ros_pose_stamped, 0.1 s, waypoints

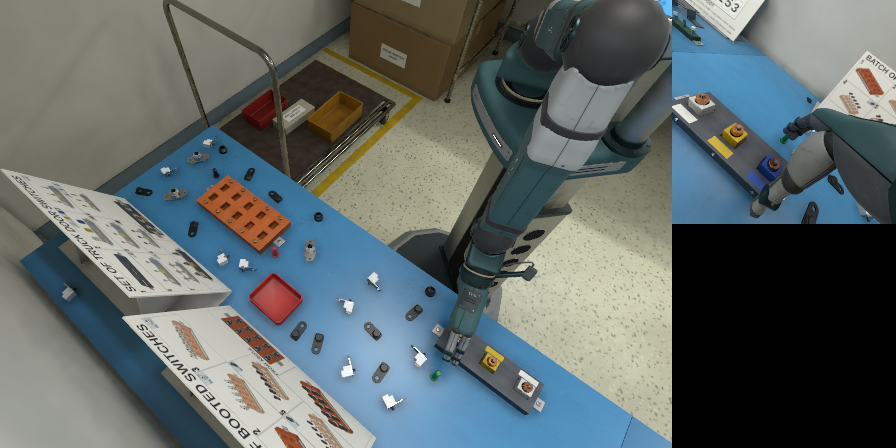R 267 422 62, -9 14 -99, 65 76 5, 96, tips 15 -12 123, 24 106 124, 6 106 125. Base. Camera 579 613 870, -10 -52 -85, -99 15 2
pose: {position: {x: 0.2665, y: 0.4216, z: 0.0617}, orientation: {x: -0.341, y: -0.936, z: -0.050, w: 0.067}}
gripper: {position: 0.0960}
thumb: {thumb_x: 0.0152, thumb_y: -0.0120, thumb_z: 0.1230}
index: {index_x: 0.0235, index_y: 0.1059, index_z: 0.1239}
middle: {middle_x: 0.0063, middle_y: 0.1064, middle_z: 0.1250}
base: {forward: 0.0000, left: 0.0000, turn_left: 0.000}

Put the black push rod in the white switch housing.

pose: {position: {x: 0.2690, y: 0.4185, z: 0.0651}, orientation: {x: -0.341, y: -0.936, z: -0.050, w: 0.067}}
thumb: {thumb_x: 0.0152, thumb_y: -0.0056, thumb_z: 0.1237}
index: {index_x: 0.0236, index_y: 0.0994, index_z: 0.1244}
middle: {middle_x: 0.0064, middle_y: 0.1021, middle_z: 0.1250}
base: {forward: 0.0009, left: 0.0000, turn_left: 0.000}
